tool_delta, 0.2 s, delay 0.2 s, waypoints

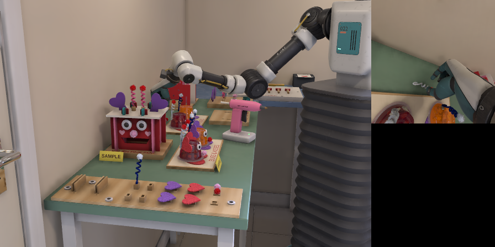R -98 373 1572, 5 100 7, -84 0 54, 12, tips 15 27 125, 15 65 126, 7 44 74, -10 40 66, -21 39 59. Base. Camera 434, 0 27 96, 100 0 0

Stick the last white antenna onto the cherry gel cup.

R499503544500500495499t500500500i500500500m500500499r500500500l500500499 B500500500
